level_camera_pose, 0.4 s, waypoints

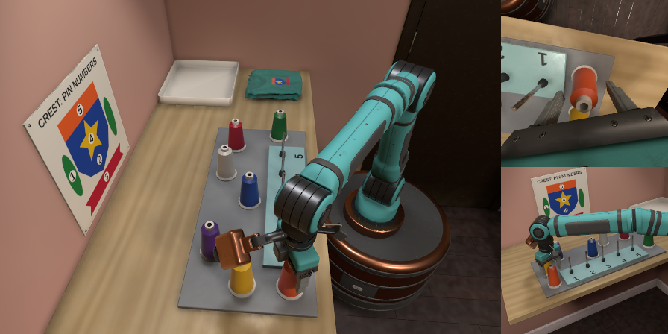R 93 694 404, 0 100 0, 31 0 -95, 78. Camera 787, 0 69 73, 100 0 0
R523674351500600500531500405078

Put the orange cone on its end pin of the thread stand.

R523674351500600500531500405040
